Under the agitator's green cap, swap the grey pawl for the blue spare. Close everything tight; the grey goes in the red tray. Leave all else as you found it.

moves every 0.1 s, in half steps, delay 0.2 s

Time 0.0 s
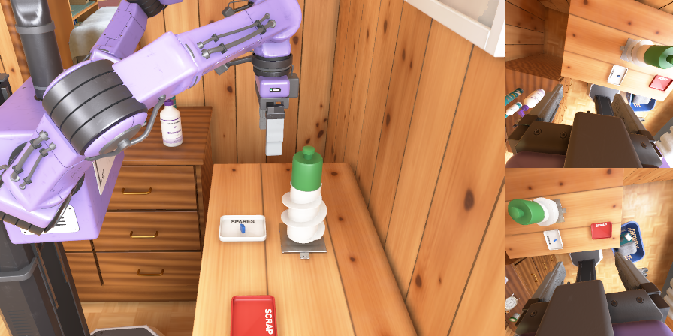C531 R507594429500600500509500400094e455549364 L505594539500600500509500400094e426553563

hold
R500502500
Re502494496 L500502500e500494504
Re505486494 Le501488508
Re507478491 Le501480512
Re509472489 Le501474514
Re511470489 Le501472516
Re511470489 Le501470514
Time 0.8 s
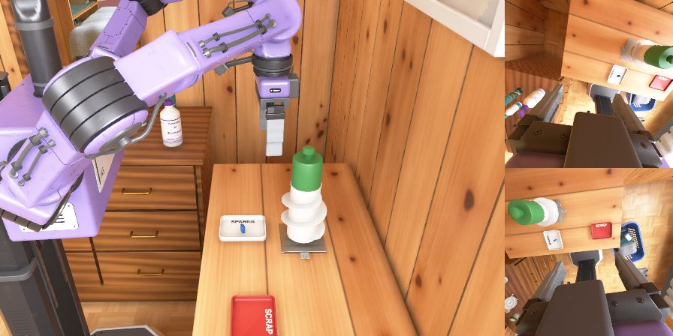C531 R507594429500600500509500400094e455546363 L505594539500600500509500400094e426551565

Re509472489 L500498500e501472514
R500498500 L500498500e501478510
Le501484506
hold
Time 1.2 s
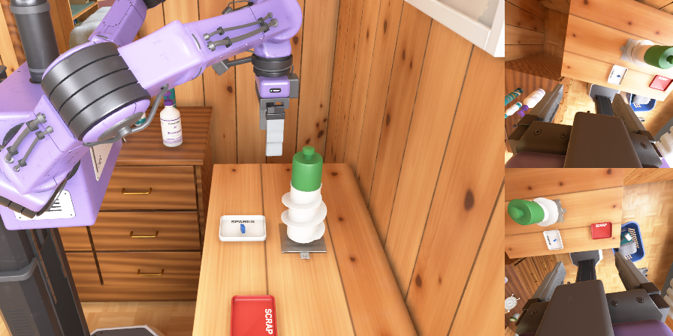C531 R507594429500600500509500400094e457542362 L505594539500600500509500400094e426546567

hold
hold
hold
B500500505
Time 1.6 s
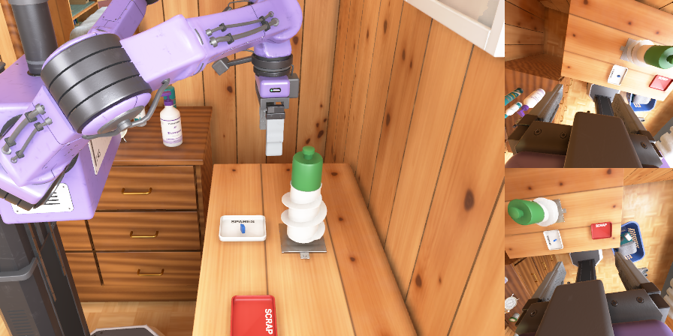C531 R507594429500600500509500400094e457541362 L505594539500600500509500400094e426545567

B500500519
B500500534
L496500504 B500500541
B500500532
R498500502 L498500502
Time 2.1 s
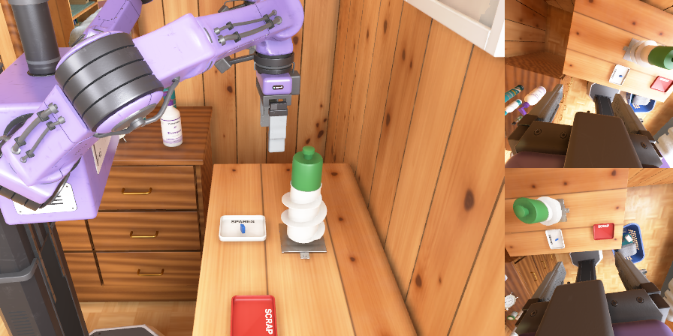C531 R509594436500600500515500401094e464541367 L500594546500600500515500401094e417545570

R500500496
hold
L503498494
hold
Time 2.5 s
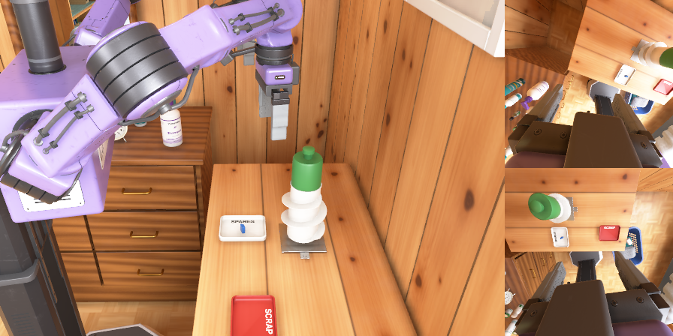C531 R509594442500600500519500402094e466541369 L495594552500600500519500402094e414545571

hold
hold
R500500498
hold
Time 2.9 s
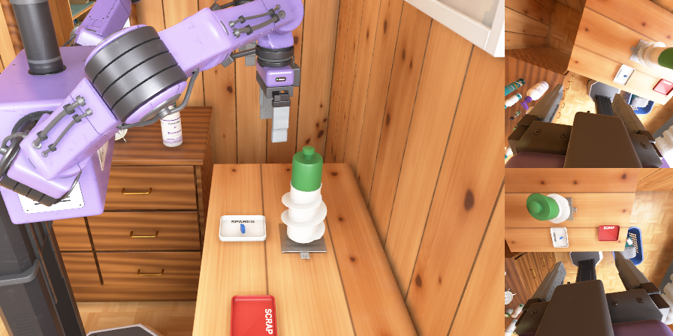C531 R509593442500600500519500402094e466541369 L495594551500600500519500402094e414545571

hold
hold
hold
R500500474500538500500 L510506481500500500497
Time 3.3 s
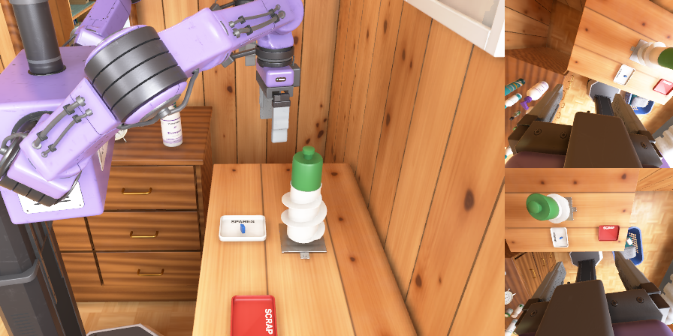C531 R509594441500600500519500402094e466541369 L496594551500600500519500402094e414545571

R499500446500578500500 L522514456500500500492
R499500418500618500500 L539526420
R498500404500636500500 L555534393500500500494e568486452
R498500406500634500500 L566542372e585490439
